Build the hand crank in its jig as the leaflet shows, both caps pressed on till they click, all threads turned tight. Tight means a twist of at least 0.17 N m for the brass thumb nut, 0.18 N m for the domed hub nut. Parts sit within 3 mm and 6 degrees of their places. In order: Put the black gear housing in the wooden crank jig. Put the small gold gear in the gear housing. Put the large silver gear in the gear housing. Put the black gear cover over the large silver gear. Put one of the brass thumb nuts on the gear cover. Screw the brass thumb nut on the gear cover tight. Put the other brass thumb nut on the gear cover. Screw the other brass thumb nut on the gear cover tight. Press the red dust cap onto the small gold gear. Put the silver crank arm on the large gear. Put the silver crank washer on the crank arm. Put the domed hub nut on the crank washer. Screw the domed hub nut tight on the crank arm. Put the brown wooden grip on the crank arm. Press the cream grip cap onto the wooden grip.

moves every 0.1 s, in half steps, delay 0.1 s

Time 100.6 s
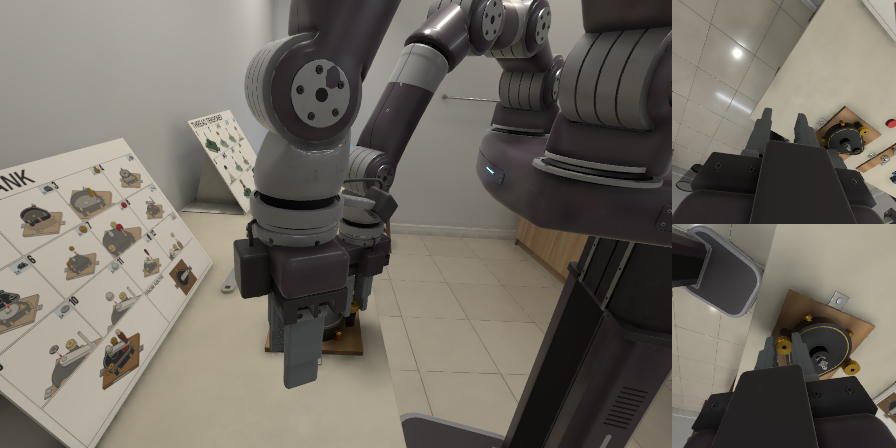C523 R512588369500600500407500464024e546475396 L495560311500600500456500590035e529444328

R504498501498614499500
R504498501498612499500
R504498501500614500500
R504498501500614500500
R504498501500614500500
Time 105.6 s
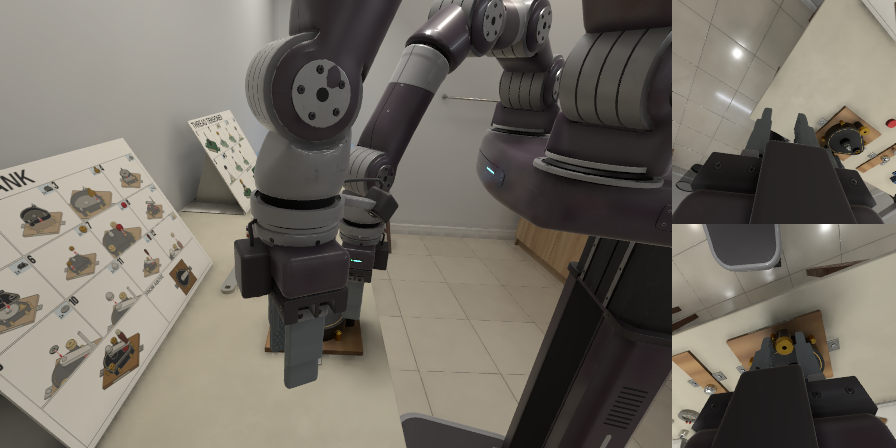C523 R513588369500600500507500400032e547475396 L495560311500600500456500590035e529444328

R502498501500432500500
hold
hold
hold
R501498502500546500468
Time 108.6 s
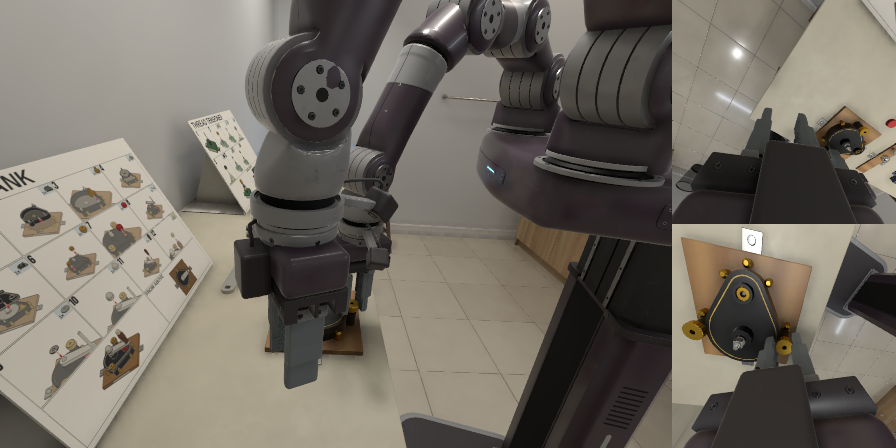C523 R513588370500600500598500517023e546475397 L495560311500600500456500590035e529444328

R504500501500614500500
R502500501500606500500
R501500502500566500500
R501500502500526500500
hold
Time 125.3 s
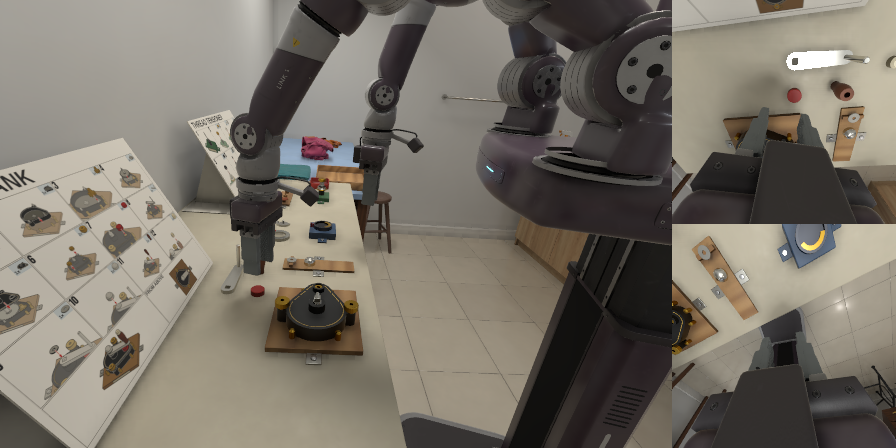C523 R525562444500600499518501598034e553440445 L469581388501600499529501596043e511471376

R507492535502482501500 L495526517
R505496512 L499508504
L499498498501500502500
L501498498
hold
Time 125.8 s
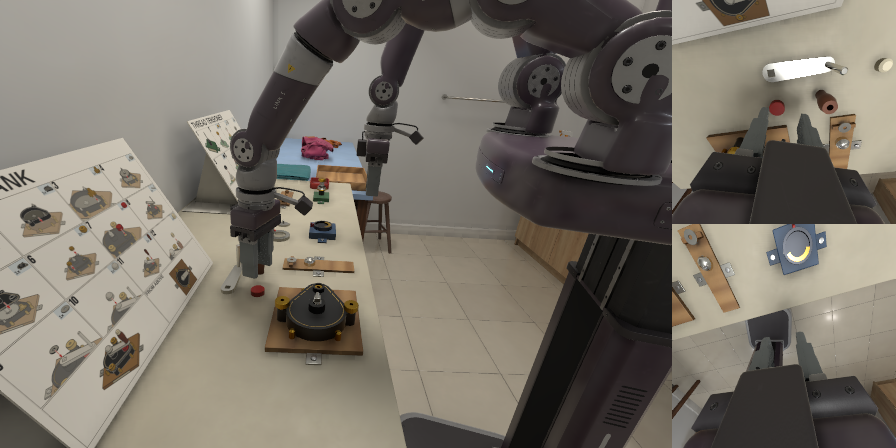C523 R526561450500600500507500600034e554439448 L468585392500600499533501595043e510474378

L502498501
R500498500
hold
hold
hold
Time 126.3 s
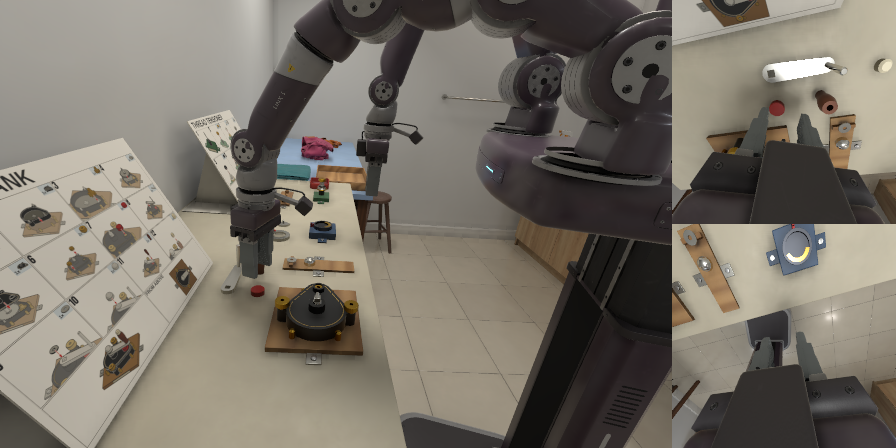C523 R526561450500600500507500600034e554439448 L468585392500600499533501595043e510474378

L503518488502498501500
R502500501 L505540481502496501500
L505550483
L503542490
L503524497
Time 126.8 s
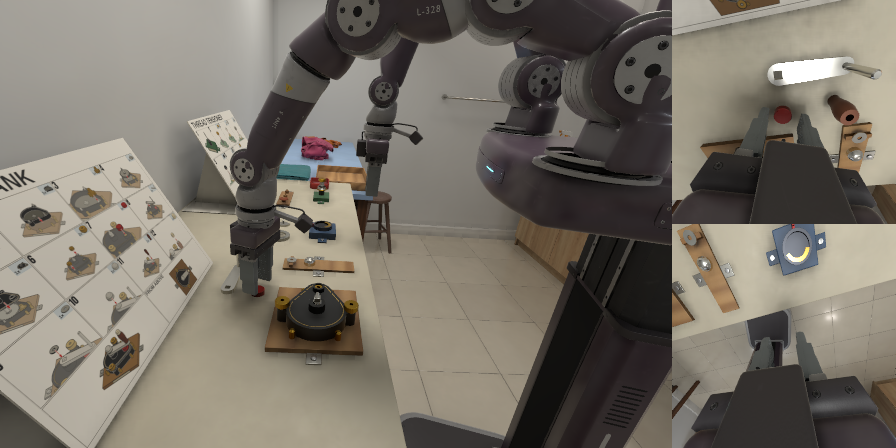C523 R526561450500600500507500600034e554439448 L469595389500600500531500595043e509481376

hold
R502498499
hold
L502498499500498500460
L501498498500498500460
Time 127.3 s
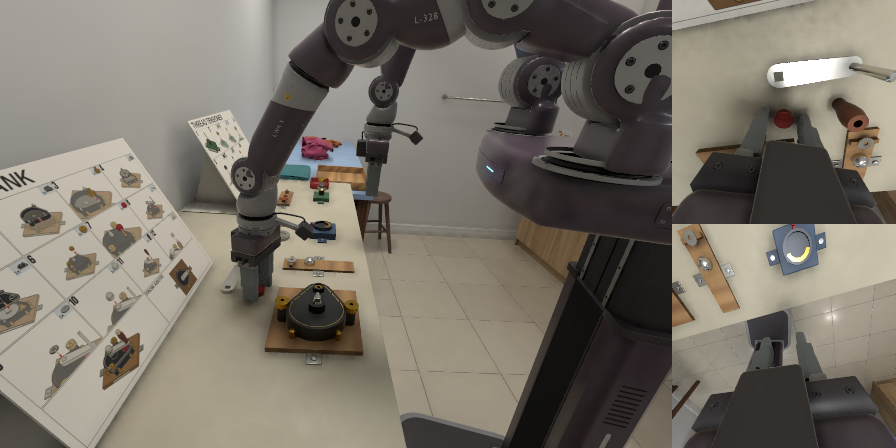C523 R526561450500600500507500600034e554439448 L469596389500600500530500595041e508482376

L500498500500500500460
L502498501
hold
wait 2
L502468501
L504434499
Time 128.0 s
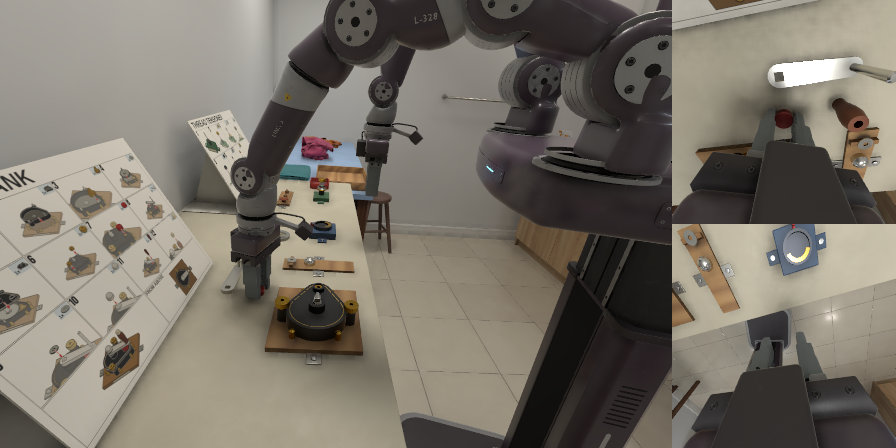C523 R526561450500600500507500600034e554439448 L469595389500600500530500595026e509480376

L522410496
L542406491
L573426484
L597456478
L608490475
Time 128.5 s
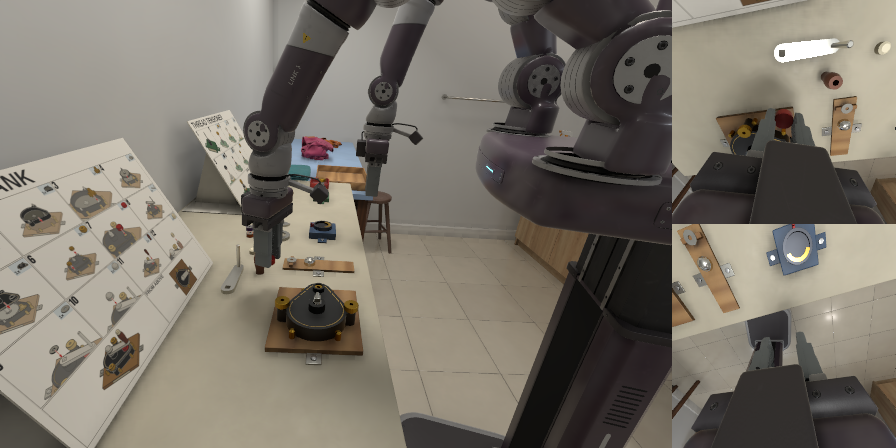C523 R526561450500600500507500600034e554439448 L479575386499600500530500595026e518458374

L606516475
L579538482
L546546490
L520532495
hold
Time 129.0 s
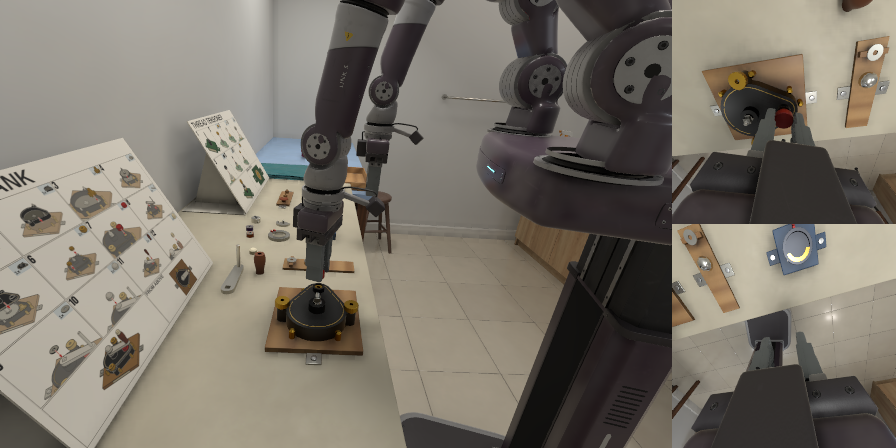C523 R526561450500600500507500600034e554439448 L499582382500600500530500595026e520459374

hold
hold
hold
hold
L500502500
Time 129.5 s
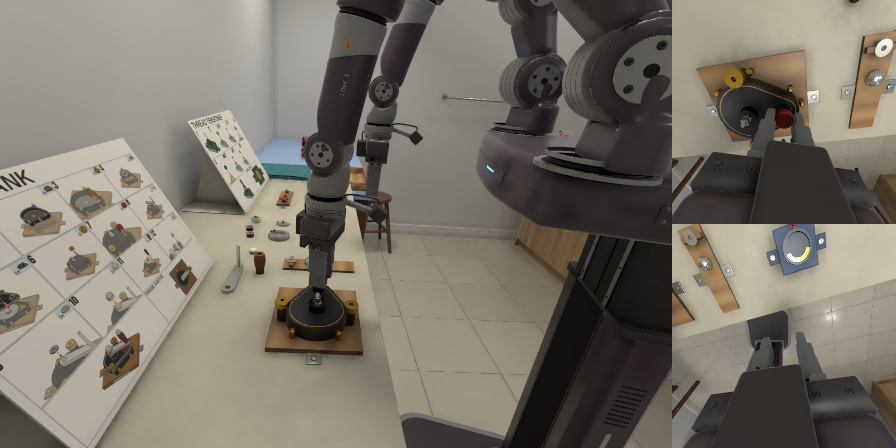C523 R526561450500600500507500600034e554439448 L499583382500600500530500595026e520459374

L500506500
L500508500
L500508500
L502508501
L502508501
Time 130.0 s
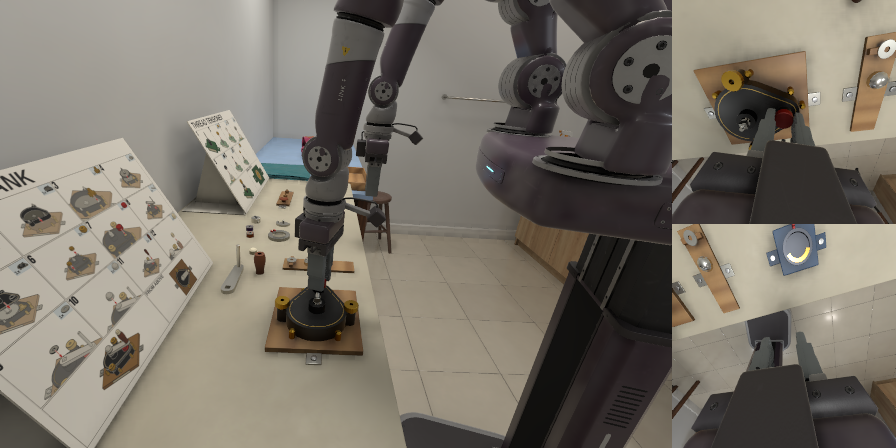C523 R526561450500600500507500600034e554439448 L499585382500600500530500595026e519461375

L502508501
L502508501
L502508501
L502508501
L502514499
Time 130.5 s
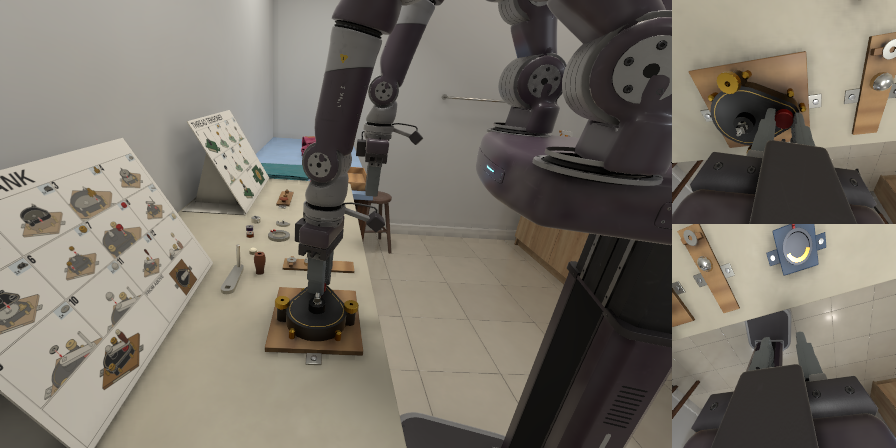C523 R526561450500600500507500600034e554439448 L499587382500600500530500595026e518463375

L502514499
L502516499
L502500501
L502498501
hold
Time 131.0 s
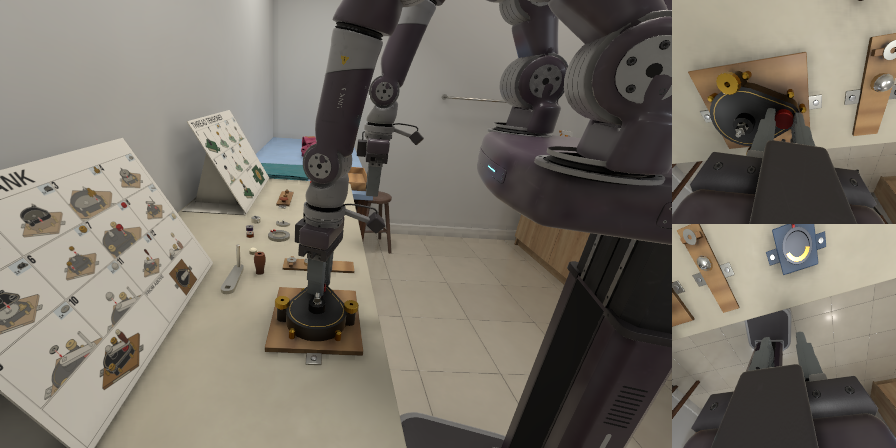C523 R526562450500600500507500600034e553439448 L499587382500600500530500595026e518463375

hold
hold
hold
L502498499500500500510
hold
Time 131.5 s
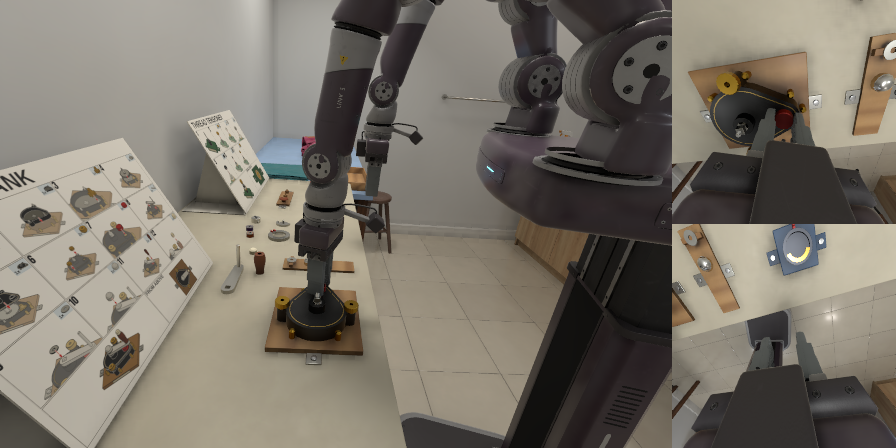C523 R526561450500600500507500600034e554439448 L499587382500600500530500595026e518463375

hold
L502498501
hold
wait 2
L502472499
L502444499
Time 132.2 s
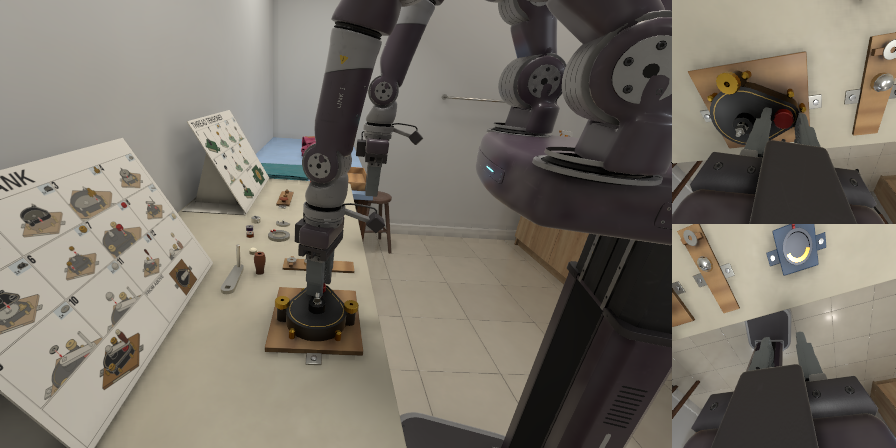C523 R526562450500600500507500600034e554439448 L499585382500600500530500595036e519461375

L502434499
L504440501
L502462501
hold
hold
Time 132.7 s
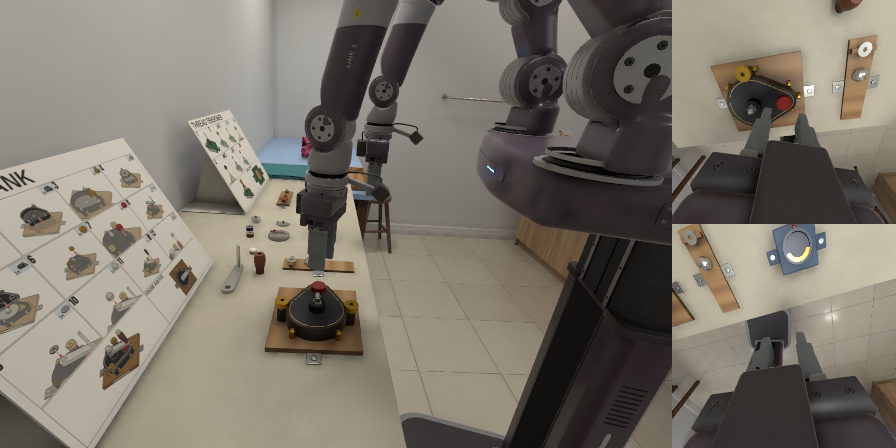C523 R526561450500600500507500600034e554439448 L499573382500600500530500595036e524451373

hold
B500499501
B502493505
B505482512
B509469521
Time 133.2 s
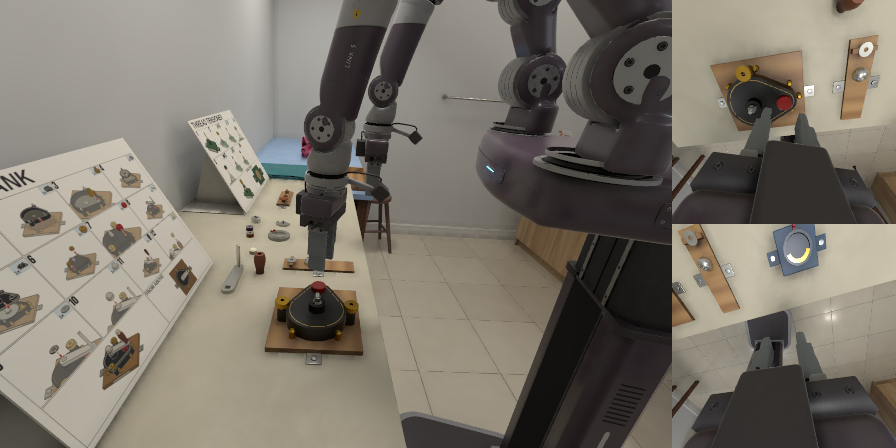C523 R525561451500600500506500600034e553439450 L499574382500600501529500596036e524452375

B513458528
B516449534
B519441539
B520438542
B520439542
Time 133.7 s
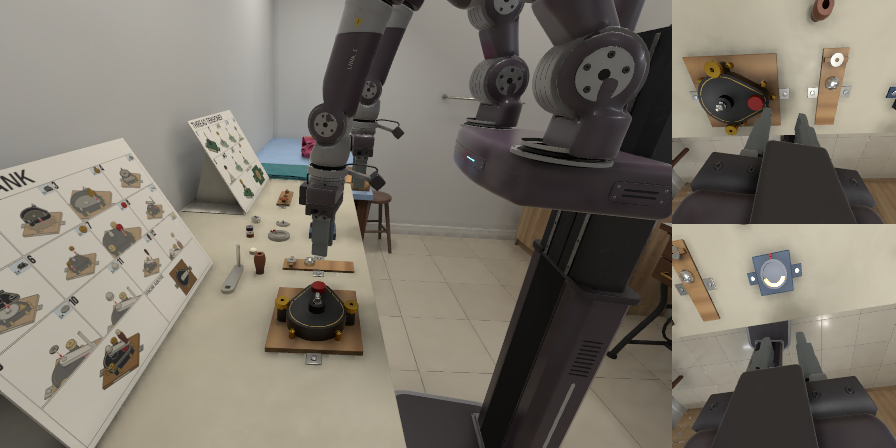C523 R516561470500600500493500600034e543439472 L499574398500600500517500599036e524452393

B518442540
B516449535
B513458529
B510468521
B505482512
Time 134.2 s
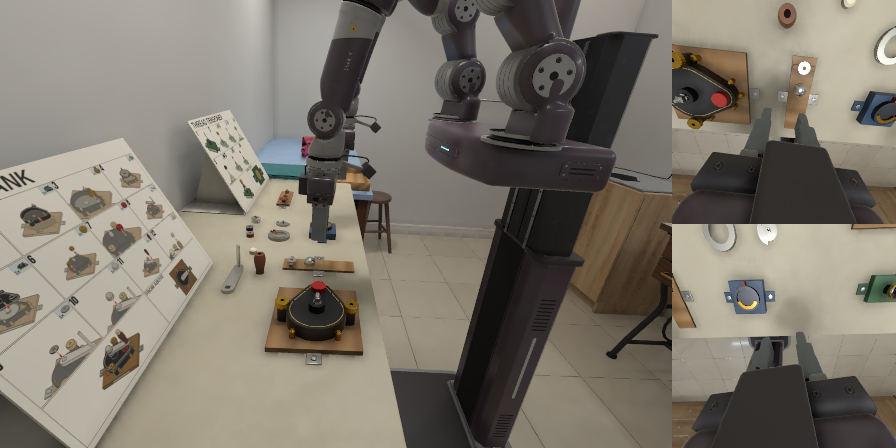C523 R505562485500600499481501598034e532439489 L496574412500600500505500600036e523452409

hold
hold
hold
hold
hold
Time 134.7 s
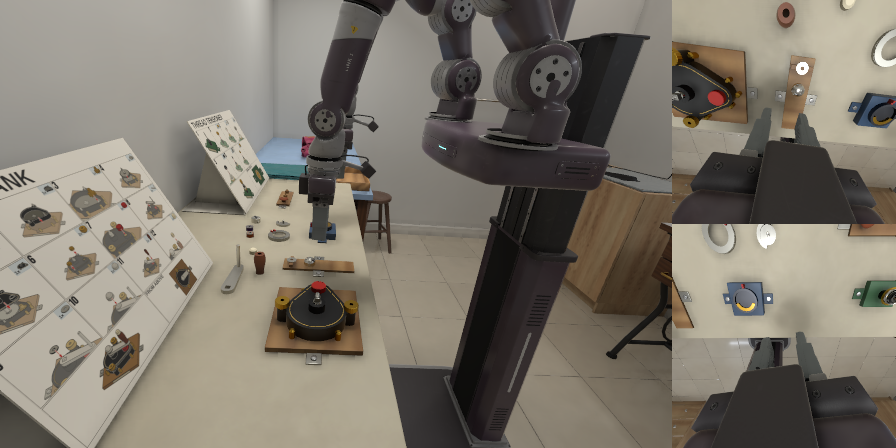C523 R505561485500600500480500598034e532439491 L497574412500600500504500600036e523452411

hold
hold
hold
L484500491500520500506
L461502483500542500500
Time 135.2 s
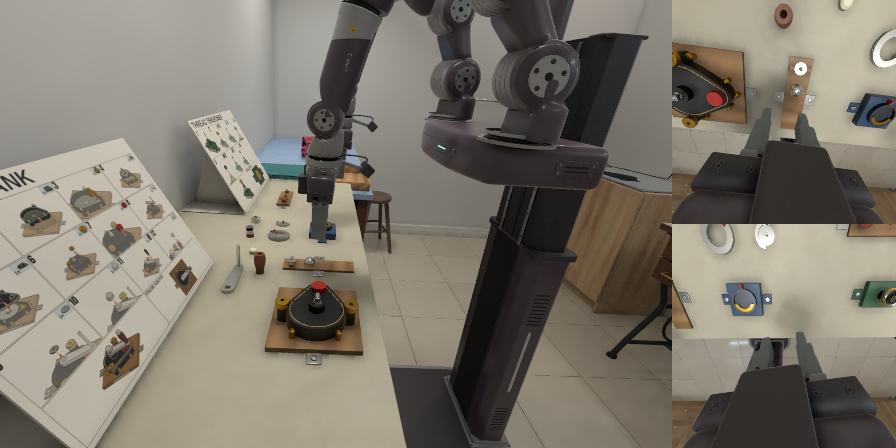C523 R505561485500600500480500598034e532439491 L495574412500600500509500600042e522452410

L438504475500562500500
L427504472499574502500
L421504469499580502500
L424504467498580501500
L422504467498582501500
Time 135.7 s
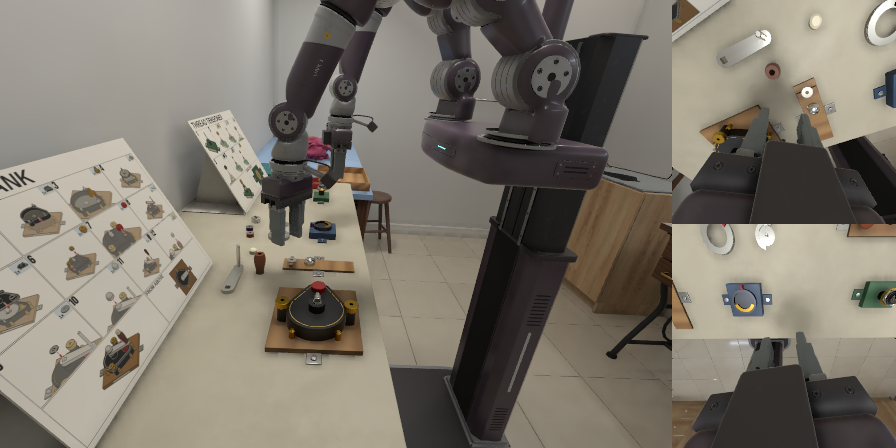C523 R504561485500600500480500598034e532439491 L476575404501600500568499573042e515460405

L421504469499580502500
L421504469499582502500
L425504470499578502500
L438502475499566502500
L455502484499548502500
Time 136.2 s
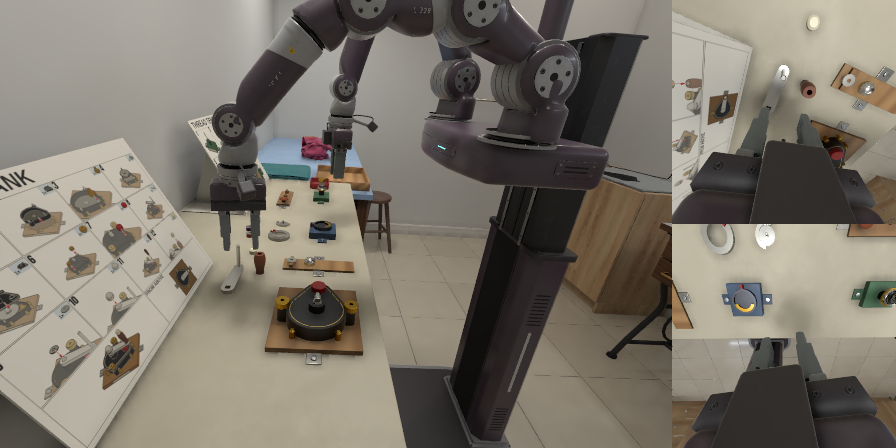C523 R504561485500600500480500598034e532439491 L456577396501600501599499512042e508473400

L475500491499526504500
hold
hold
hold
L507514496
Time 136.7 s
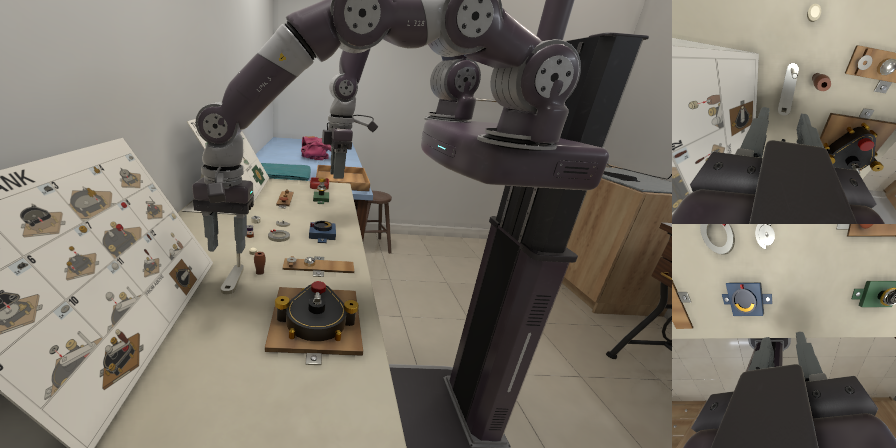C523 R505561485500600500480500598034e532439491 L453577395500600500600500500042e507476400

L510532492498500499500
L510542494
L505544497
L502546499
L502546501
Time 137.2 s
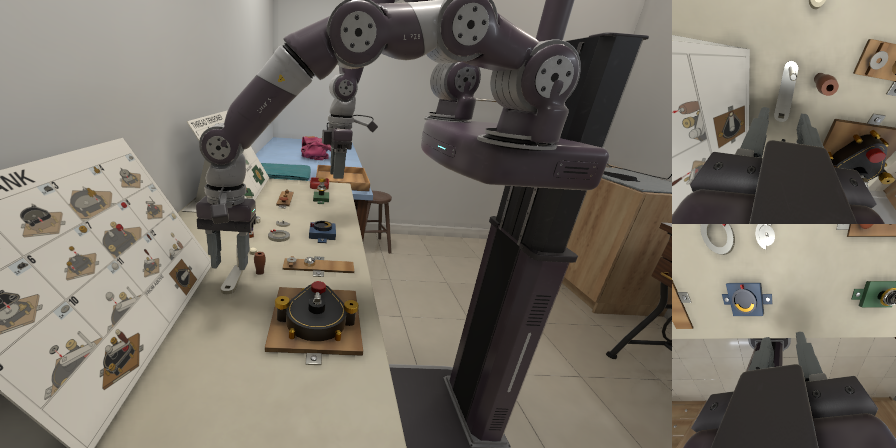C523 R505561485500600500480500598034e532439491 L454588394501600500600499500042e506484399

L502544501
L502538501
L502522501
hold
hold
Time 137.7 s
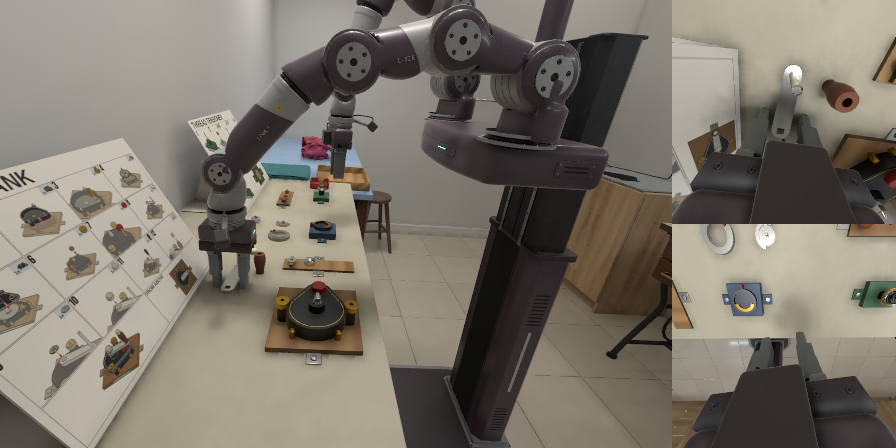C523 R505561485500600500480500598034e532439491 L454596394500600500600500500042e505492399

hold
hold
L502498501500500500460
L502498501500500500460
L502498501500500500463
hold
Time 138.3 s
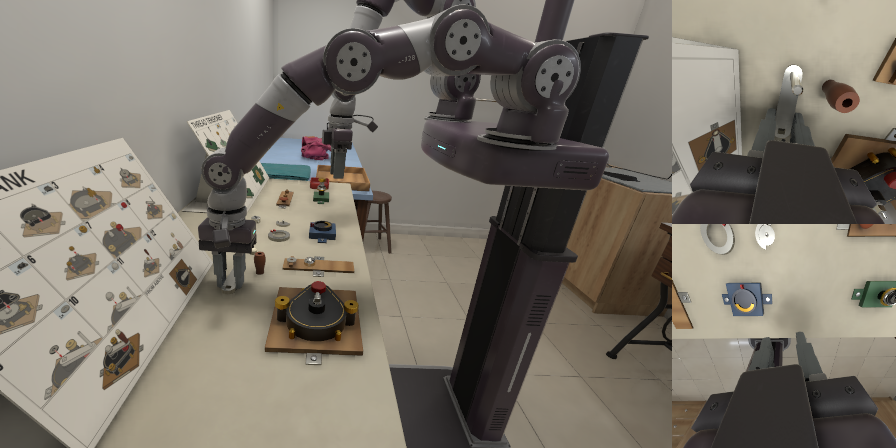C523 R505561485500600500480500598034e532439491 L454596394500600500600500500025e505492399

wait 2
L502472501
L504442501
L509414498
L520406493
L544420481
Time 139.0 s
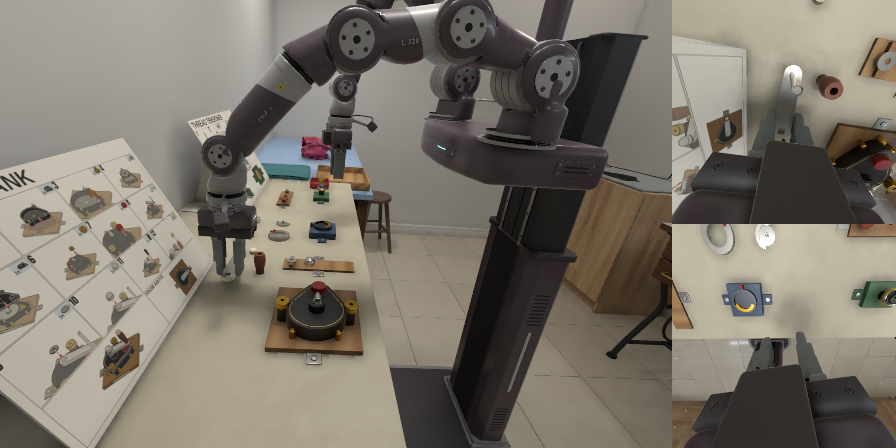C523 R504562485500600500480500598034e532439491 L455584393500600499600500500025e507477399

L571446467
L588472457501502498500
L593488455
L597496454
L597498454
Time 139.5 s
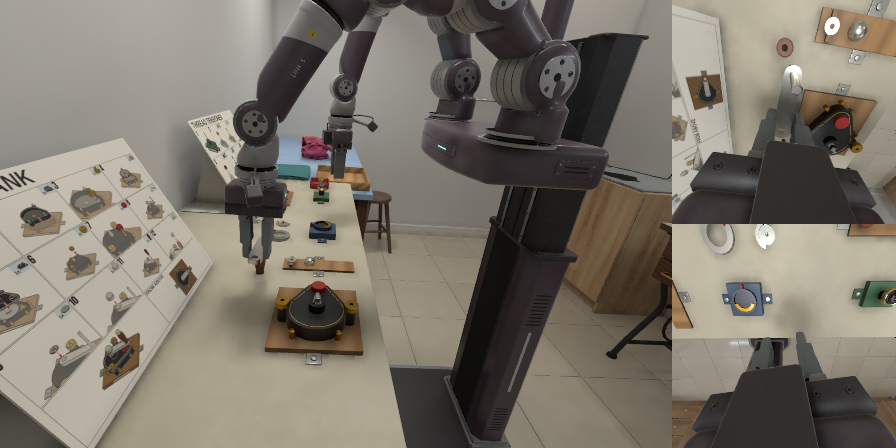C523 R505561485500600500480500598034e532439491 L475574384499600500600501499025e517460392

L597500456
L594502457
L578510465499502498500
L556514478
L532510490
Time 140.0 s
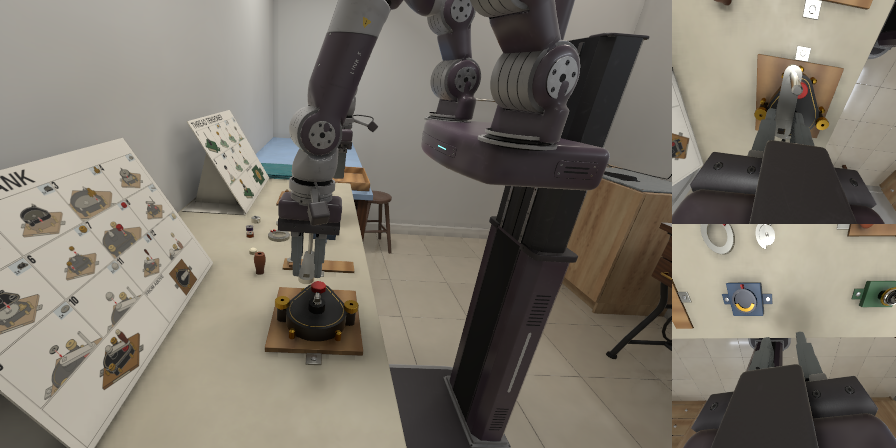C523 R505561485500600500480500598034e532439491 L496576373500600500600500498025e524455384

L511502497500500500500
L504498501
hold
hold
L501502502
L501506502
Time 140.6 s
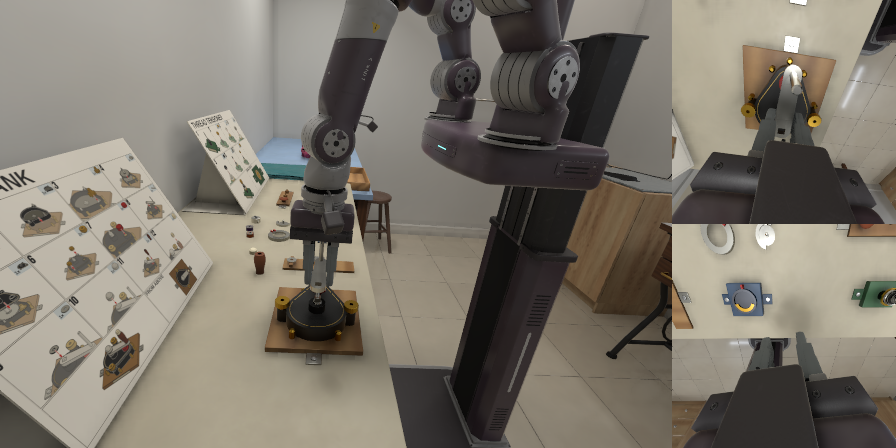C523 R505561485500600500480500598034e532439491 L499577372500600500600500498025e524456383

L503508503
L503506503
L501506502
L501506502
L501508502
